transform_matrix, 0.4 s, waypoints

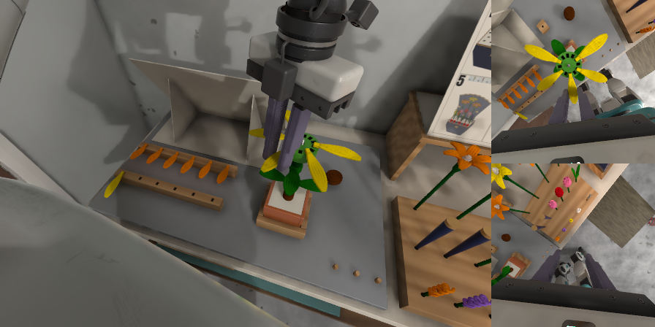R 335 -300 1103, 0 0 -100, -77 -64 0, 63. L 379 109 1050, -10 3 -99, -35 -94 0, 21. Base. Head 28 50. Camera 138 37 1331, 56 30 -77, 47 -88 0
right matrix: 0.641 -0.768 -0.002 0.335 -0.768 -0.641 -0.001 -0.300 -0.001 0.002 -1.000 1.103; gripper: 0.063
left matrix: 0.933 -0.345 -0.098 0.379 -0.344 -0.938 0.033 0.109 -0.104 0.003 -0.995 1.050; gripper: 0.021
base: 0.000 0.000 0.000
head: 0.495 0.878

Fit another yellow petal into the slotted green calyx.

left matrix: 0.936 -0.339 -0.099 0.379 -0.337 -0.941 0.033 0.109 -0.104 0.003 -0.995 1.049; gripper: 0.036
